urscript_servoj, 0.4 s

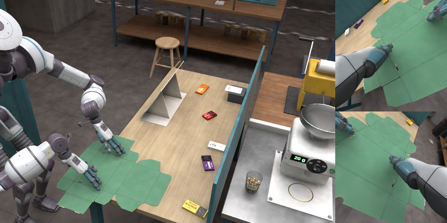R joints 58 44 -49 126 34 -94 58, 567 -138 803, -23 0 -97, 97 0 -23, 35, tips 72 128 91, 38 177 120, 5 188 127. L joints 57 42 -49 127 31 -97 59, 562 123 802, -22 1 -98, -98 -1 22, 34, tips 73 -128 92, 38 -177 119, 7 -188 128. Torso joints 440. Base. Camera 1396 -1085 2135, -27 75 -60, 93 36 3
servoj([1.0176, 0.7733, -0.8612, 2.2070, 0.5851, -1.6406, 1.0176]) # right
rq_move(181) # right
set_thumb([0.072, 0.128, 0.091]) # right
set_index([0.038, 0.177, 0.120]) # right
set_middle([0.005, 0.188, 0.127]) # right
servoj([0.9963, 0.7263, -0.8517, 2.2173, 0.5337, -1.6868, 1.0281]) # left
rq_move(182) # left
set_thumb([0.073, -0.128, 0.092]) # left
set_index([0.038, -0.177, 0.119]) # left
set_middle([0.007, -0.188, 0.128]) # left
set_torso([0.440])
set_base([0.000, 0.000, 0.0000])

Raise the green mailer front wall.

servoj([1.0888, 0.8178, -0.7720, 2.1577, 0.7376, -1.6719, 0.9435]) # right
set_thumb([0.072, 0.128, 0.092]) # right
set_middle([0.006, 0.188, 0.127]) # right
servoj([0.9631, 0.7896, -0.8652, 2.3335, 0.5267, -1.5962, 0.9798]) # left
set_middle([0.007, -0.188, 0.127]) # left
set_base([0.000, 0.000, -0.0004])
